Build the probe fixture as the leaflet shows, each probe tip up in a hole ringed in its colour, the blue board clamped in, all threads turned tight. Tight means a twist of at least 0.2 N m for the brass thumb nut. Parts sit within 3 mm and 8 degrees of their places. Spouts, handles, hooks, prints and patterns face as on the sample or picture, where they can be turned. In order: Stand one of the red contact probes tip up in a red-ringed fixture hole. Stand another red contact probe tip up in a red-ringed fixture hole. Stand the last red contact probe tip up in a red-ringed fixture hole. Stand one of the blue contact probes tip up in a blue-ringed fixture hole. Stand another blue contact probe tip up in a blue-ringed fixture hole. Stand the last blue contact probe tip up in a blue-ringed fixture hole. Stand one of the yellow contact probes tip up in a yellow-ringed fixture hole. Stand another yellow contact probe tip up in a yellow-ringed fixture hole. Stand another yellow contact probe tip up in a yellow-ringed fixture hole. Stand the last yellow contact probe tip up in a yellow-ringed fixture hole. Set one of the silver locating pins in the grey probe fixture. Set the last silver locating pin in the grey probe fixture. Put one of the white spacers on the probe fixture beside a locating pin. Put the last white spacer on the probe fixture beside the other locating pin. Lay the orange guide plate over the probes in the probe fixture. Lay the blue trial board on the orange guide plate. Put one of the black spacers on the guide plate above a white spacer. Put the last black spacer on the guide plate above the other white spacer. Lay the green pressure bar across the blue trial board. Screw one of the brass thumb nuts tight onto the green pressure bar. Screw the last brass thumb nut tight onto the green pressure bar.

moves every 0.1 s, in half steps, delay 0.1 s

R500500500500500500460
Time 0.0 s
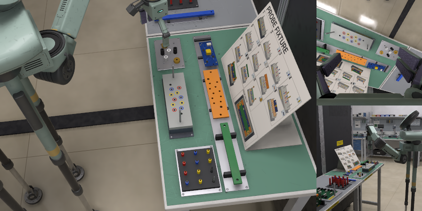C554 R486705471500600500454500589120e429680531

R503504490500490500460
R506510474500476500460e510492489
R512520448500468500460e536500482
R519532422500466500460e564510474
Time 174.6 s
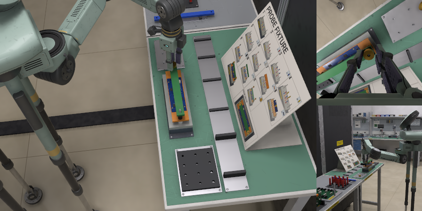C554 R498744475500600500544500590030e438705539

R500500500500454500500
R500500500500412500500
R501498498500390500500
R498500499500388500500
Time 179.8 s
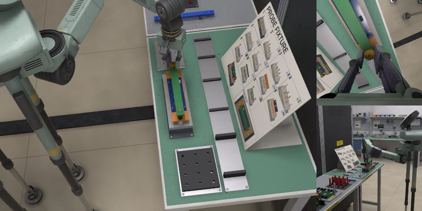C554 R498744474500600500411500546023e437702538

R499502502501612498500e497498501
R501502503500612500500e502504501
R501502503500610500500e497498501
R501502503500614500500e502508501
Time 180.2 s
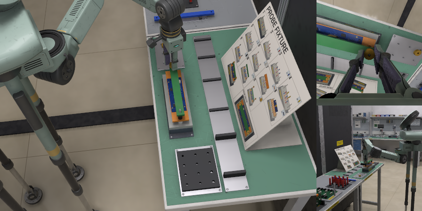C554 R498744475500600500474500597023e437702538

R501502503500604500510
R500502500500566500507
hold
hold
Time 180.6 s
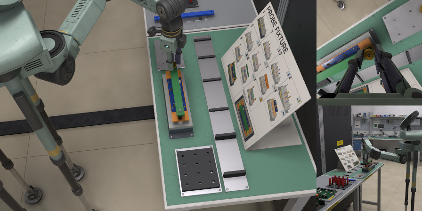C554 R498744475500600500543500590030e439705539

R500500500500492500508
R502500501500454500500
R500500500500412500500
R500498500500390500500
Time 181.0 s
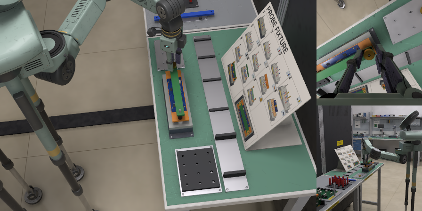C554 R498744475500600500532500595034e438704539

R500498500500386500500e478448491
R500500500500388500500
R500500500500388500500e491478496
R500500500500390500500e497498501
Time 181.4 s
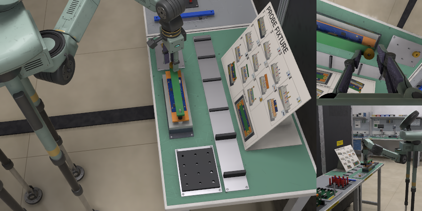C554 R498744475500600500451500587038e434694537

R500500500500388500500e502504501
R500500500500386500500e498496499
R500500500500386500500e500498500
R500500500500386500500e501506503
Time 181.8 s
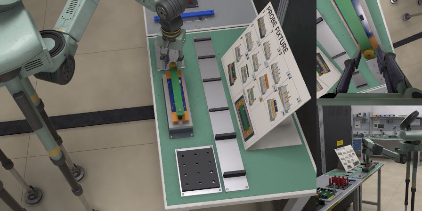C554 R498744475500600500403500523038e434693537

R500500500500388500500e499502502
R500500500500390500500e502506501
R500498500500390500500e498496499
R502500501500386500500e500500500
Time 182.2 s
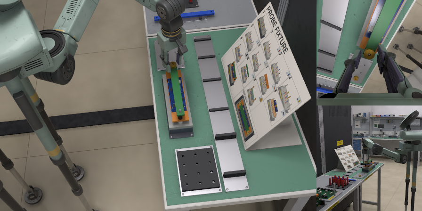C554 R498744475500600500418500443038e434694537

R502500501500386500500e498496499
R500500500500388500500e502504501
R500498500500388500500e497496501
R500500500500386500500e497498501
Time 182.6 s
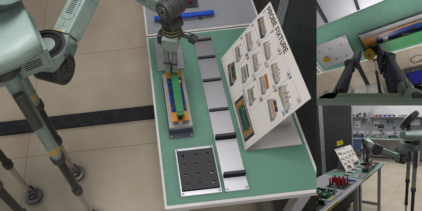C554 R499744475500600500487500401038e434693537

R500500500500386500500e499504502
R500500500500386500500e499504502
R500500500500386500500e503508504
R498500499500388500500e498496499
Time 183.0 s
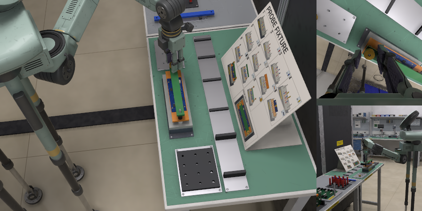C554 R499744475500600500565500424038e434693537

R498500499500388500500e498498499
R500500500500386500500e495488497
R500500500500394500462
R500500500500434500500
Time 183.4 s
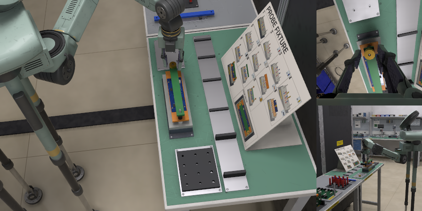C554 R498744475500600500600500498038e433693537

R500502500
hold
hold
R500500500500500500500
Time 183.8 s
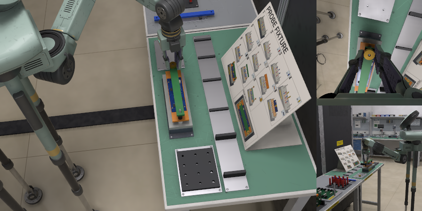C554 R498744475500600500596500527024e432689536

hold
hold
hold
R501500503500546500500
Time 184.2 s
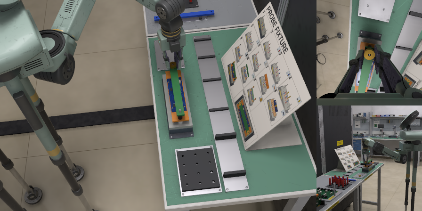C554 R498744475500600500596500527023e432689536

R501500503500592500500e518546513
R501500503500610500500
R502500501500614500500
R502500501500612500500
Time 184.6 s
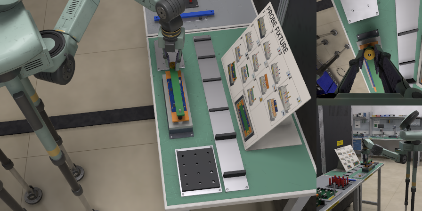C554 R498744475500600500596500474023e435696537

R502500501500614500500e510520503
R502500501501614498500
R500500500501612498500e497498501
R500500500500612500500e500500500
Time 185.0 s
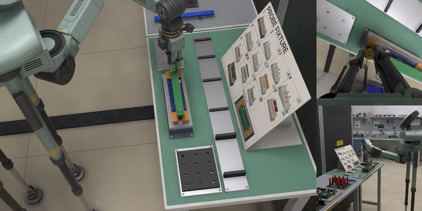C554 R498744475500600500545500410023e437702538

R500500500500610500500e498496499
R500500500500614500500e502504501
R500500500500612500500e498496499
R500500500500612500500e500500500
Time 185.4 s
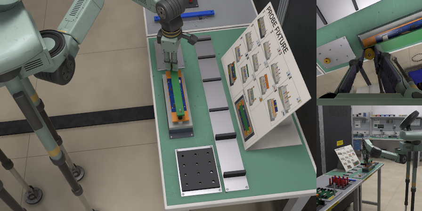C554 R498744475500600500464500407023e437702538

R500500500500612500500e498496499
R500500500500616500500e502504501
R500500500500612500500e497498501
R500500500500614500500e502504501
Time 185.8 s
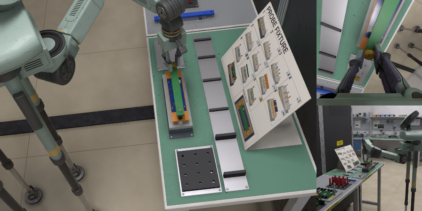C554 R499744475500600500407500464023e437702538

R498500499500612500500e497496501
R497500501500612500500e499504502
R497500501500612500500e497498501
R497500501500614500500e502506501
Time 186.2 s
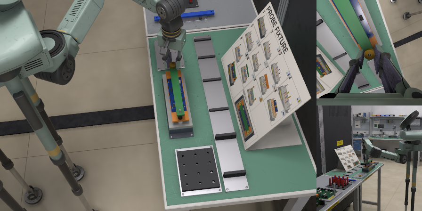C554 R499744475500600500411500545023e437702538

R497500501500614500500e498496499
R499500502502614501500e502504501
R501500503503616499500e498494499
R501500503501616498500e502506501
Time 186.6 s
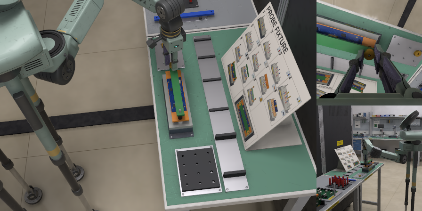C554 R498744475500600500473500596023e437702538

R502500501501606498500
R502500501500570500500
hold
hold
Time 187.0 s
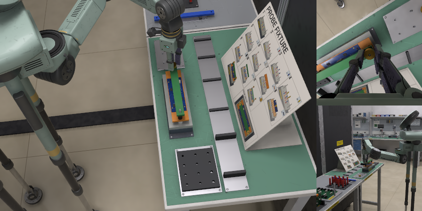C554 R498744474500600500542500591023e439705539

hold
R499500502502526501500
R499500502502546501500
R501500503500534500500
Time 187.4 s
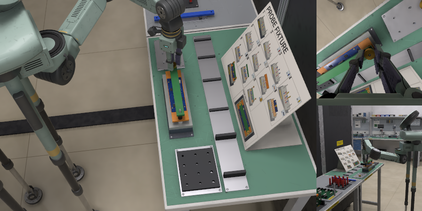C554 R498744474500600500550500587023e439706539

hold
hold
R501500503501500498510
hold
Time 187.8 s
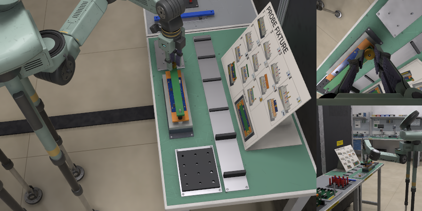C554 R498744475500600500562500578023e440708539

hold
R500500500500500500500
R500500500500494500500
R500498500500456500500
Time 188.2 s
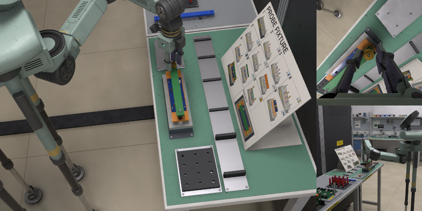C554 R498744475500600500562500578033e440708539

R500496500500416500500e484460496
R501496498500400500500
R498496499500394500500
R500496500499396502500
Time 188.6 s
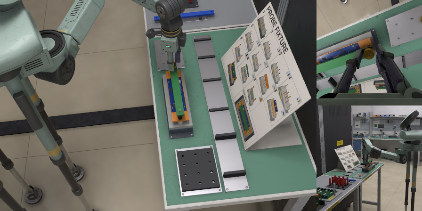C554 R498743475500600500516500599033e437701538

R500496500500396500500
R500496500498394499500e487472494
R500496500498396499500e492488498
R500498500500398500500e498498499
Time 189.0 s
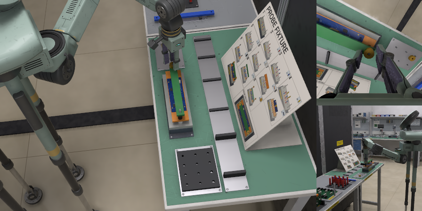C554 R498743475500600500442500581033e434693537

R500498500500396500500e498496499
R500496500500394500500e504506502
R500494500500404500500
R500492500500440500500e496488496
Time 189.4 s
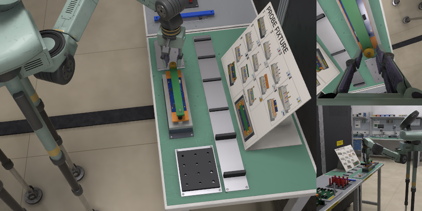C554 R498742475500600500401500517033e434693537

R499486502500478500500
R499472502
R499464506500498500505
R496474527500486500500
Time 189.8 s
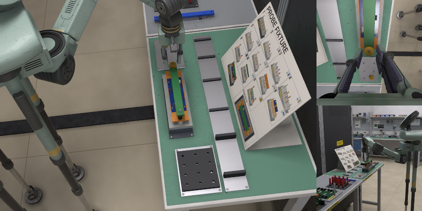C554 R498738475500600500400500490033e433691536

R493494550500472500500
R490512564500464500500
R489522564500462500500
R489528564500464500500
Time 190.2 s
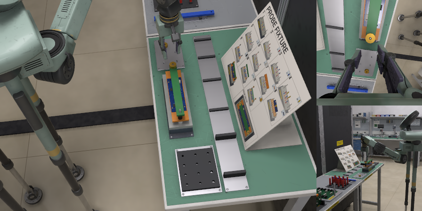C554 R497736484500600500404500473038e426689538

R489530562500464500500
R489532562500464500500
R490530560500464500500
R490532560500464500500e469518514
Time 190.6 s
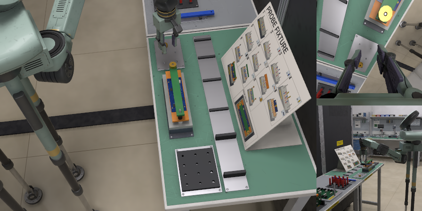C554 R495743497500600500415500448038e417692542

R490532560500462500500e474540521
R490534560500462500500e472540520
R490534560502464501500e471524513
R491534558502464501500
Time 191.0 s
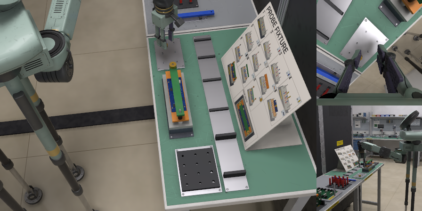C554 R493750510500600499432500426038e410698546

R490536555500464500500
R493532546500464500500
R493528537500466500500
R496520522500478500500
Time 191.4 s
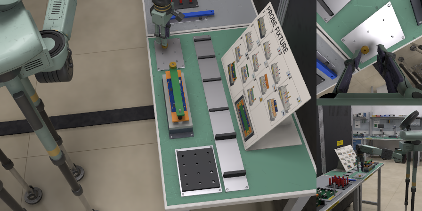C554 R491757522500600499455499411038e404701548

R498514513
R500508504503500499500
hold
hold
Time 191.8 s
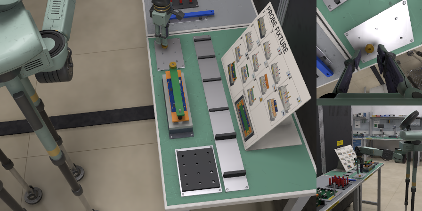C554 R490760525500600500464500407038e403702548

hold
R501512498
R501526498
R500536500
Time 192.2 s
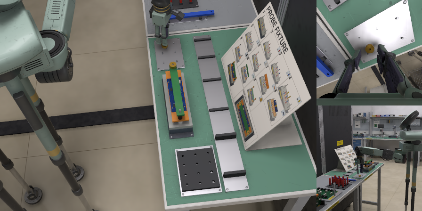C554 R490761525500600500464500407038e403702548

R500536500
R500526500
R500512500500500500462
R500504500
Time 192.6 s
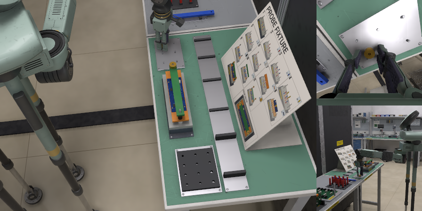C554 R490768525500600500463500407038e403706549

R500504500
hold
hold
R500488500
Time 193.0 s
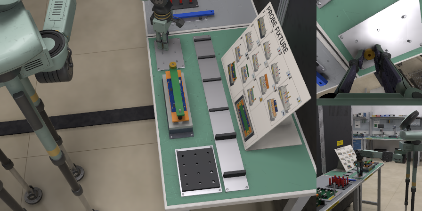C554 R490769525500600500463500407024e403706549

R501472498500498500500
R501448494500484500500
R503430486500470500500
R506418465500462500500
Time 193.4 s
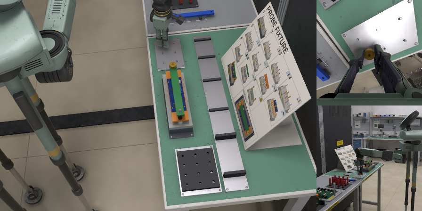C554 R490763525500600500468500405023e403703548

R508420444499462502500e525464486
R509428424500462500500e535478488
R511444414500462500500e540476486
R513456406499462502500e554486486
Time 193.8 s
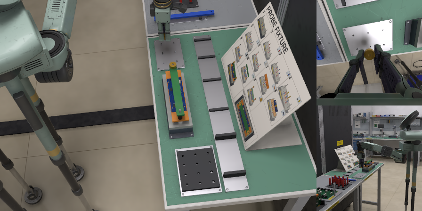C554 R492746513500600500496500400023e408695545

R513466397497460501500e560488483
R514476395498460499500e566498484
R515482398500462500500e567492477
R514488395499462502500e572498476
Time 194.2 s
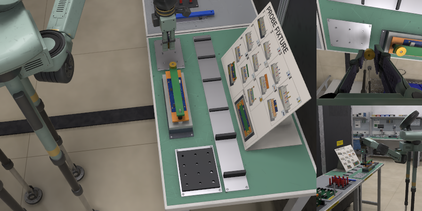C554 R495738492500600501525500403023e420691541

R513490393498460499500e574494468
R514492395498460499500e578502465
R514494395500462500500e577498458
R515498394500462500500e580502451
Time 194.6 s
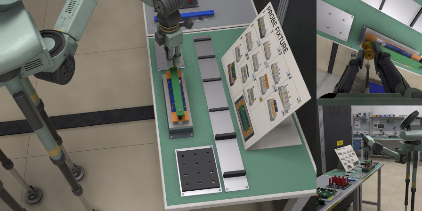C554 R497736469500600501552500414023e436690534

R515498394498460499500e577498444
R514500395498460499500e579508441
R514502395498462499500e570498434
R515506398498462499500e565502432
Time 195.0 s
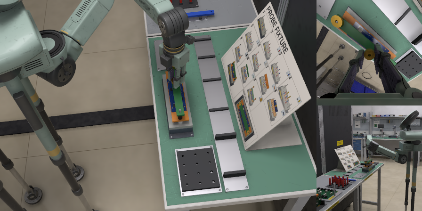C554 R500735446500600501574501433023e454690521

R510510407498464499500e558510437
R507518432498476499500e544514452
R507518463500486500500
R504512484500458500500
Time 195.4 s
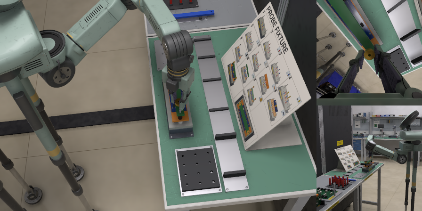C554 R503738427500600501588500452023e466691508

R500504496498426499500
R500500500498444499500
hold
R499500502
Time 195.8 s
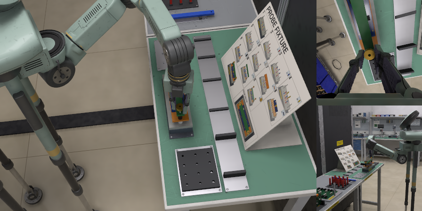C554 R503739425500600500599500487023e465687506

R499500502500500500500
hold
R500504500
R499508502
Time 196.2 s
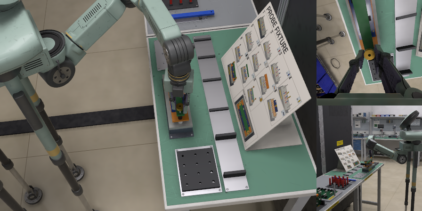C554 R503739425500600500599500489023e465687506

R499512502
R500514500
R500514500
R502510501500508500500
